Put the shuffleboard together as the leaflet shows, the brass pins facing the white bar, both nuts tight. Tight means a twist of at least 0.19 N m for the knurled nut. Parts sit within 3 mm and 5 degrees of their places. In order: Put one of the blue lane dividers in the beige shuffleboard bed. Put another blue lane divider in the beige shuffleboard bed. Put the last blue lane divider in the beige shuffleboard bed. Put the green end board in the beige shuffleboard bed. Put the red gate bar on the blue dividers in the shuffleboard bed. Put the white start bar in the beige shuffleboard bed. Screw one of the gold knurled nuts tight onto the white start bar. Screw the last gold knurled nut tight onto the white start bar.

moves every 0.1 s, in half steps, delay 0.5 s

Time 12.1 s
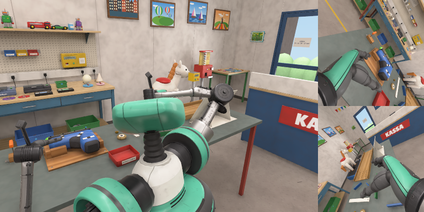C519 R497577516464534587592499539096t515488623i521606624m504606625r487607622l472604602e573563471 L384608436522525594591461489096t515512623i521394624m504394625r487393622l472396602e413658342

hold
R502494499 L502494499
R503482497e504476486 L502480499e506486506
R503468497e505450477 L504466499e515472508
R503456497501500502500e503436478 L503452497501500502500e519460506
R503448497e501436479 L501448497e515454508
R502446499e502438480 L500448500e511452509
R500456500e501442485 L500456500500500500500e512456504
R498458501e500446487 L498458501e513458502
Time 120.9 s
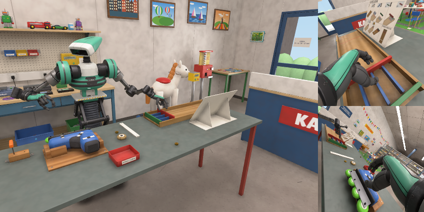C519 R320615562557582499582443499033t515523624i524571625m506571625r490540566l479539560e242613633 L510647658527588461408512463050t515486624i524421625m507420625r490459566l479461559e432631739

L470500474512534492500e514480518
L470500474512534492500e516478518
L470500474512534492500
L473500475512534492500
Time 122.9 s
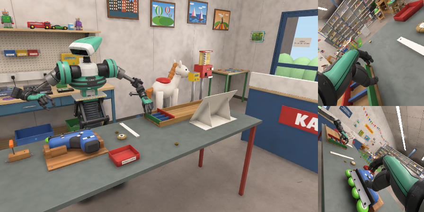C519 R320615562557582499582443499033t515523624i524571625m506571625r490540566l479539560e242613633 L478648630514597480452525584050t515486624i524421625m507420625r490459566l479461559e447613745

L473500475508536499500
L471502476508536499500
L471500476506536500500
L471500476506536500500
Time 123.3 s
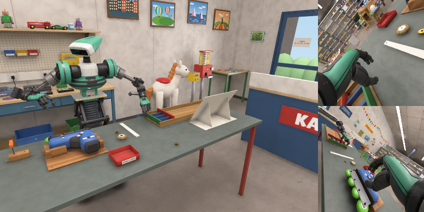C519 R320615562557582499582443499033t515523624i524571625m506571625r490540566l479539560e242613633 L472648625512598483477519595050t515486624i524421625m507420625r490459566l479461559e450611740

L470500474508536499500
L470500474508536499500
L470500474506538500500
L470500472507538502500
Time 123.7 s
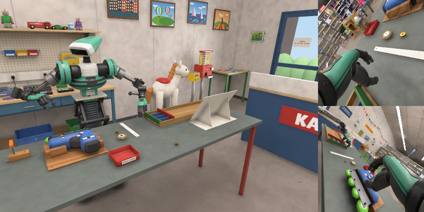C519 R320615562557582499582443499033t515523624i524571625m506571625r490540566l479539560e242613633 L466648620508599488504512599050t515486624i524421625m507420625r490459566l479461559e451611732

L467502471507536502500
L467504471507536502500
L467506471505536503500
L467508469505536503500
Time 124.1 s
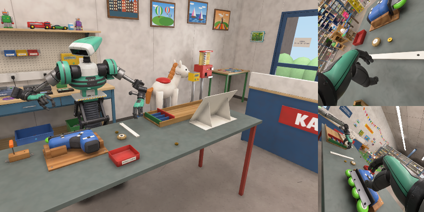C519 R320615562557582499582443499033t515523624i524571625m506571625r490540566l479539560e242613633 L459649614506599492531506595050t515486624i524421625m507420625r490459566l479461559e451612722

L467512471505534503500
L472516478505530503500
L480522485504524501500
L491524490503514501500
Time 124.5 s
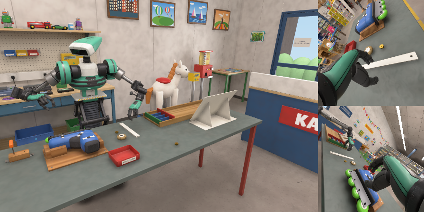C519 R320615562557582499582443499033t515523624i524571625m506571625r490540566l479539560e242613633 L452649608503600496556502583050t515486624i524421625m507420625r490459566l479461559e449612709

L497524497500506500500
L500516500
L501506502
L501500502500500500500
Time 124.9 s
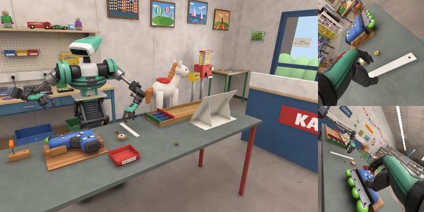C519 R320615562557582499582443499033t515523624i524571625m506571625r490540566l479539560e242613633 L445652602500600499576501566050t515486624i524421625m507420625r490459566l479461559e446610696

hold
L500500500
L499514503
L499530504500498500500
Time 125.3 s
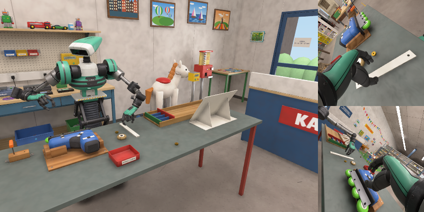C519 R320615562557582499582443499033t515523624i524571625m506571625r490540566l479539560e242613633 L444657601500600500580500560050t515486624i524421625m507420625r490459566l479461559e443611692

L499544504
L499550503
L500544500
L500532500
L500516500
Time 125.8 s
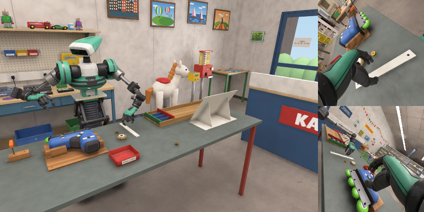C519 R320615562557582499582443499033t515523624i524571625m506571625r490540566l479539560e242613633 L444658601500600500580500560050t515486624i524421625m507420625r490459566l479461559e443611693

L500506500
hold
hold
hold
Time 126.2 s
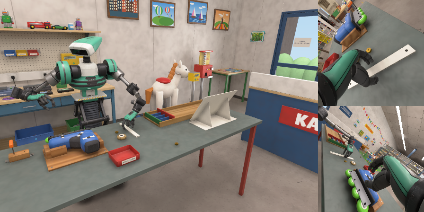C519 R320615562557582499582443499033t515523624i524571625m506571625r490540566l479539560e242613633 L444668602500600500579500561050t515486624i524421625m507420625r490459566l479461559e441614692

L500500500t500495500i500505500m500504500
L500498500
Lm500504500
Lt500496500i500504500m500504500
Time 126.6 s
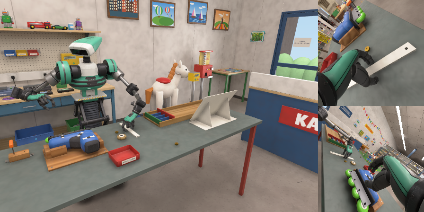C519 R320615562557582499582443499033t515523624i524571625m506571625r490540566l479539560e242613633 L444670602500600500579500561050t515486624i524421625m507420625r490459566l479461559e440615692

Lt500496500i500504500m500504500
Li500504500m500504500
Lt500496500i500504500m500504500
Lt500496500i500504500m500504500
Lt500496500i500504500m500504500
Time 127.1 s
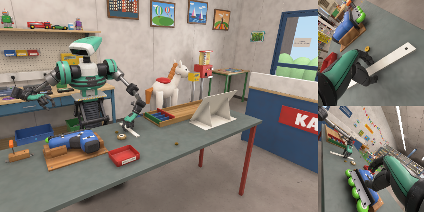C519 R320615562557582499582443499033t515523624i524571625m506571625r490540566l479539560e242613633 L444670602500600500579500561041t515482624i524426625m507425625r490459566l479461559e440615692

Lt500496500i500504500m500504500
Lt500499500i500499500m500504500
Li499500500m500499500
Lt500494498i499503499m500501499r500500499
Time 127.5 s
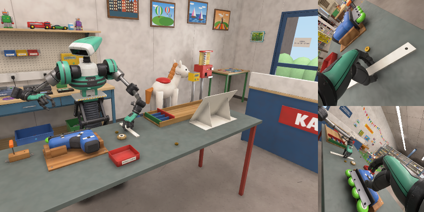C519 R320615562557582499582443499033t515523624i524571625m506571625r490540566l479539560e242613633 L444670602500600500579500561033t515478624i524430625m507429625r490459566l479461559e440615692

Lt501487497i499507498m499504498r500500497l500500497
L500496500t501484496i499508498m499507498
L500482500r500500497
L498464501m500507498r500500497l501500498
L485450505500506500500i500508498r500500497l501499498e516486511
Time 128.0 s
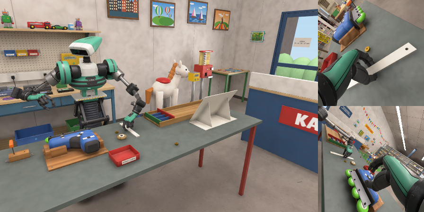C519 R320615562557582499582443499033t515523624i524571625m506571625r490540566l479539560e242613633 L444670602500600500579500561028t515476625i524432625m507433625r490459566l479461559e440615692

L470442510500514500500r500500497l501499498
L454446515500524500500r500500497l500500498
L442452517500532500500
L439460518501538502500r500499497l500500498
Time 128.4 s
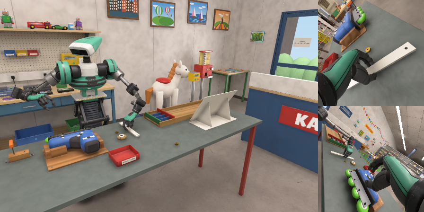C519 R320615562557582499582443499033t515523624i524571625m506571625r490540566l479539560e242613633 L444667602500600500579500561025t515473624i523433625m506433625r490459563l479460557e441614692

L439466518501538502500
L437470519501538502500
L437472519503536501500r499499498l500499499
L442474517502530499500
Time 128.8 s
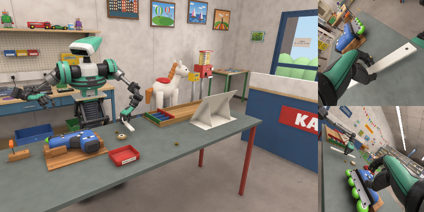C519 R320615562557582499582443499033t515523624i524571625m506571625r490540566l479539560e242613633 L436656604501600499587500550025t515474624i524434625m506433625r490459560l479460554e444612694

L448474515500524500500
L458478512501516502500
L469486508501508502500
L483492506
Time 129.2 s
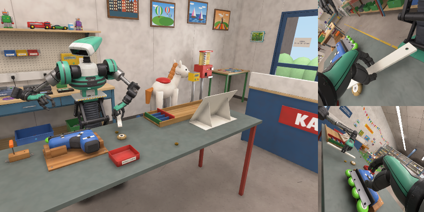C519 R320615562557582499582443499033t515523624i524571625m506571625r490540566l479539560e242613633 L423649608500600499597500523025t515474624i524434625m506433625r490459557l479460552e443611693

hold
hold
hold
B501501501
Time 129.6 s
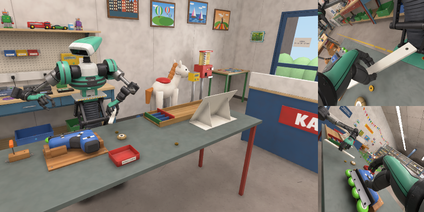C519 R320615562557582499582443499033t515523624i524571625m506571625r490540566l479539560e242613633 L413644611500600500600500509025t515474624i524434625m506433625r490458556l478459551e442611690

B503505503
B506511506
B508517509
B511523512
B515528515
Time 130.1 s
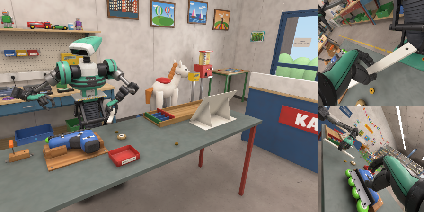C519 R320615562557582499582443499033t515523624i524571625m506571625r490540566l479539560e242613633 L411644611500600500600500507025t515474624i524434625m506433625r490458556l478459551e442612690

B517533517
B519538520
B522544523
B524548525
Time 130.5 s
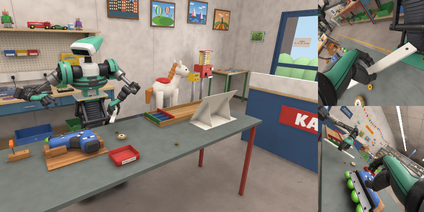C519 R327615562558582500582442500033t515523624i524571625m506571625r490540566l479539560e248613632 L416643613500600500600500509025t515474624i524434625m506433625r490458556l478459551e447611692

B526552527
B527555529
B529558530
B530561532
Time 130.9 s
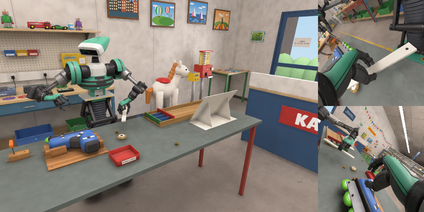C519 R346615564557582503582443504033t515523624i524571625m506571625r490540566l479539560e267613629 L434644618500600500599500514025t515474624i524434625m506433625r490458556l478459551e462611700

B531563533
B531564534
B532565534
B532566534
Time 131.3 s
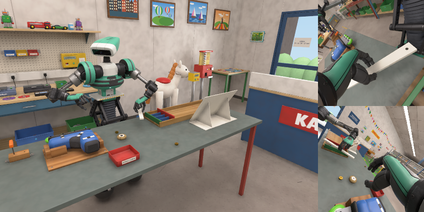C519 R386615570557582508581443511033t515523624i524571625m506571625r490540566l479539560e297613628 L468644632500600500597500522025t515474624i524434625m506433625r490458556l478459551e486611714

Lt502486496i498508498r500499499l500499499 B532565534
B531564534
B531563533
B530562532
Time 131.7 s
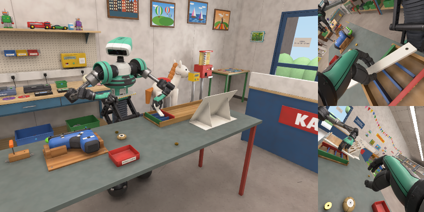C519 R422615578556582513580443518033t515523624i524571625m506571625r490540566l479539560e334613629 L499644647500600500595500531025t515474624i524434625m506433625r490458556l478459551e514612734

B529559531
B527556529
B526552527
B524549526
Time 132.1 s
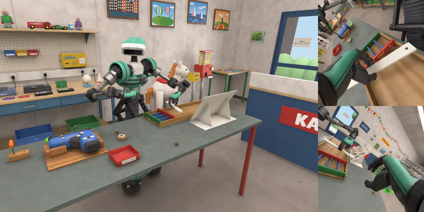C519 R471615595554582519577443528033t515523624i524571625m506571625r490540566l479539560e373613634 L539644672500600500591501542025t515473624i523433625m506433625r490457556l478458551e540612757

B522544524
B520540521
B518535518
B515530515
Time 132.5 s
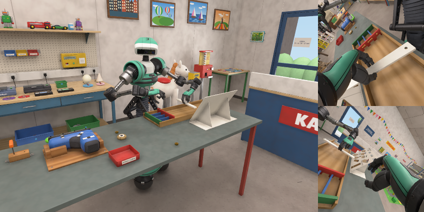C519 R509615613552582524574443535033t515523624i524571625m506571625r490540566l479539560e407613642 L569644696499600500587501550025t516473624i523433625m506433625r490457555l478458551e562612781

B513524513
B510518510
B506512507
B503507503
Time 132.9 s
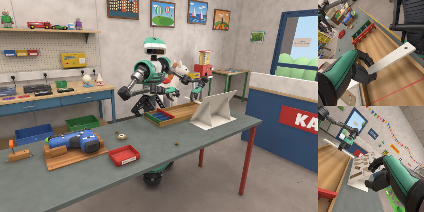C519 R536615629550582528572443540033t515523624i524571625m506571625r490540566l479539560e432613651 L590644716500600499583501556025t516473624i523433625m506433625r490457555l478458551e577612800

hold
hold
hold
L500500500t500486497
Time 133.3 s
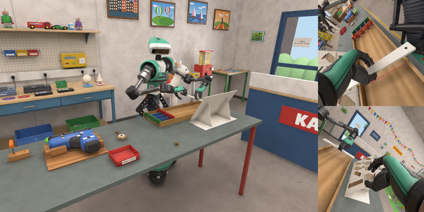C519 R550615638549582530570443543033t515523624i524571625m506571625r490540566l479539560e446613656 L600644727500600499581501559025t516473624i523433625m506433625r490457555l478458551e585612811

hold
hold
hold
hold
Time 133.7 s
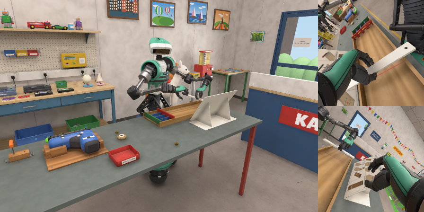C519 R552615640549582530570443543033t515523624i524571625m506571625r490540566l479539560e448613657 L602643730500600500580500560025t516473624i523433625m506433625r490457555l478458551e586612813

L498512494500502500500
L499524490
L500526487502502499500
L501520489
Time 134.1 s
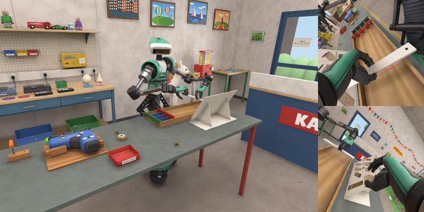C519 R552615640549582530570443543033t515523624i524571625m506571625r490540566l479539560e448613657 L603644730500600500580500560025t515474624i523434625m506433625r490457555l478458551e586612813

L500512494
hold
hold
hold
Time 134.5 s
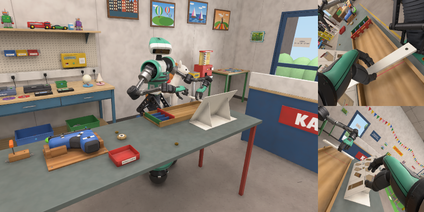C519 R552615640549582530570443543033t515523624i524571625m506571625r490540566l479539560e448613657 L602646729500600500581500559025t515474624i523434625m506433625r490457555l478458550e586612812

L503506497500498500500
L507514496
L505514496500498500500
L502510499
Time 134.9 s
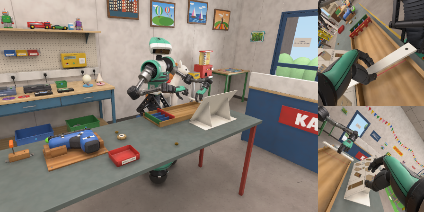C519 R552615640549582530570443543033t515523624i524571625m506571625r490540566l479539560e448613657 L602649727500600501581500559025t515474624i523434625m506433625r490457555l478458550e585613810

L500510500
L500510500
L498508501
L499506503
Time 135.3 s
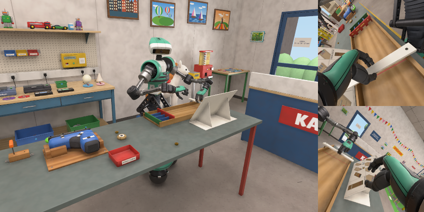C519 R552615640549582530570443543033t515523624i524571625m506571625r490540566l479539560e448613657 L603651726500600501580500559025t515474624i523434625m506433625r490457555l478458550e585613809

L501506502497500499500
L500504500497500497500
hold
hold
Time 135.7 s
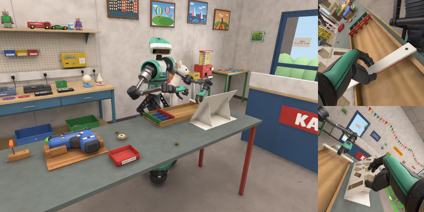C519 R552615640549582530570443543033t515523624i524571625m506571625r490540566l479539560e448613657 L603654726500600501580500560025t515474624i523434625m506433625r490457555l478458550e585614809

L500500500
L500504500
L500508500
L498510501
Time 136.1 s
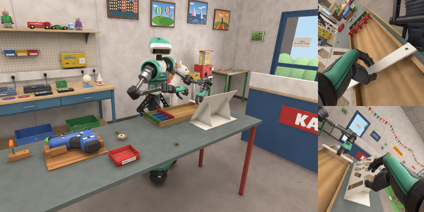C519 R552615640549582530570443543033t515523624i524571625m506571625r490540566l479539560e448613657 L603655726501600499580499560025t515474624i523434625m506433625r490457555l478458550e584614810

L498510501
L500510500
L500510500
L501506502
L501502502
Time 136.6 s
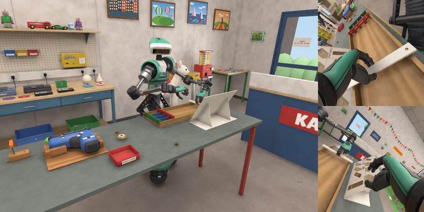C519 R552615640549582530570443543033t515523624i524571625m506571625r490540566l479539560e448613657 L603656726501600499580499560025t515474624i523434625m506433625r490457555l478458550e584615810

hold
hold
L500500500t501492498i500504499m500504498
L500498500t500499500i500501500m500501500
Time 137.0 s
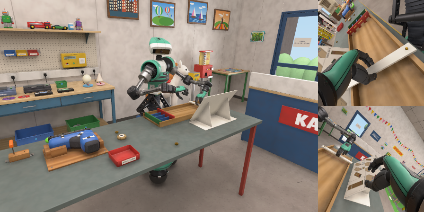C519 R552615640549582530570443543033t515523624i524571625m506571625r490540566l479539560e448613657 L603658726501600499580499560025t515474624i523434625m506433625r490457555l478458550e583616810

Lt500501500i500499500m500499500
Lt500501500i500498500m500498500
Lt500502500i500498500m500497500
Lt500502500i500497500m500497500
Lt500508500i500492500m500492500r500501502l500501501
Lt500509500i500490500m500491500r500502506l501502505
Lr500501505l500502504
Lr500501507l501502506
hold
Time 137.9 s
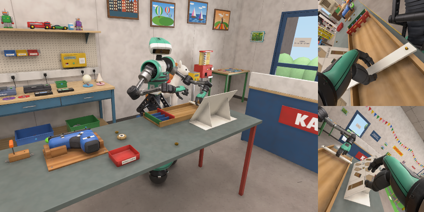C519 R552615640549582530570443543033t515523624i524571625m506571625r490540566l479539560e448613657 L603658727501600499580499560030t515476624i523432625m506431625r490457555l478458550e583616810

Li501499500r500501505l501501504
Re515522508 Lr500500502
Re531544517
Re540550520 Lr500500501
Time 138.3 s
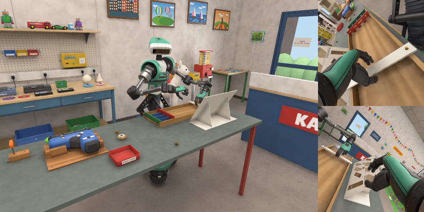C519 R552615640549582530570443543033t515523624i524571625m506571625r490540566l479539560e448613657 L603658727501600499580499560047t514484624i523422625m506422625r490459560l478460554e583616810

Re545548521
Re549546522
R501492502501502502500t500496500i500504500m500504500e541532516 L500492500
R499476503503504503500e520508502 L500474500
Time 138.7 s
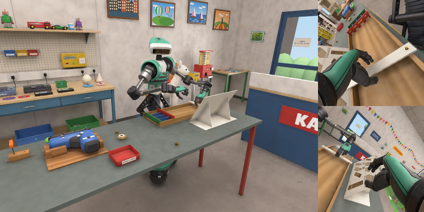C519 R552615640549582530570443543033t515523624i524571625m506571625r490540566l479539560e449615658 L603658727501600499580499560050t515486624i524421625m506421625r490460565l479461559e583616810

R492458502504510507500e499492492 L502456506500498500500
R480444504506516511500 L504440518498494501500
R459458509507522515500 L508432537494488500500
R431496514509526516500 L515436565487478498500
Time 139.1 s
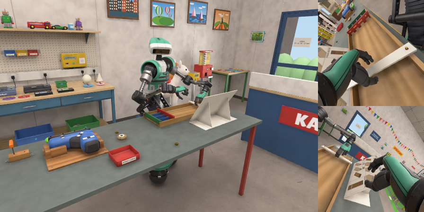C519 R552615640549582530570443543033t515523624i524571625m506571625r490540566l479539560e459625662 L603658727501600499580499560050t515486624i524421625m506421625r490460566l479461559e583616810

R414530520510528518500 L519448582483470499500
R414546520511530520500 L519460589482466502500
R420552514511532520500 L520466586482466502500
R425556508511532520500 L520470580482468504500e460486604
